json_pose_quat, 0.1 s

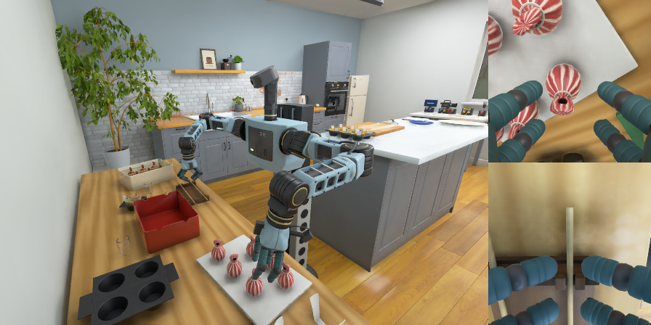R 379 -290 29, 0 0 -100, -100 6 0, 15, tips 19 -16 109, 19 16 109, -19 16 109, -19 -16 109. L 483 508 102, 22 -14 -97, 55 84 0, 43, tips 19 30 131, 19 -29 131, -19 -29 131, -19 29 131. Base. Camera 773 888 540, -51 -80 -32, -84 54 -2
{"right": {"position": [0.379, -0.290, 0.029], "rotation": [0.002, 0.687, -0.727, 0.000], "gripper": 0.015, "thumb": [0.019, -0.016, 0.109], "index": [0.019, 0.016, 0.109], "middle": [-0.019, 0.016, 0.109], "ring": [-0.019, -0.016, 0.109]}, "left": {"position": [0.483, 0.508, 0.102], "rotation": [0.126, 0.285, 0.950, -0.038], "gripper": 0.043, "thumb": [0.019, 0.030, 0.131], "index": [0.019, -0.029, 0.131], "middle": [-0.019, -0.029, 0.131], "ring": [-0.019, 0.029, 0.131]}, "base": [0.000, 0.000, 0.000]}

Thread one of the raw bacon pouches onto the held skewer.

{"right": {"position": [0.378, -0.288, 0.019], "rotation": [-0.001, 0.687, -0.727, 0.000], "thumb": [0.019, -0.015, 0.109]}, "left": {"thumb": [0.019, 0.030, 0.130]}}
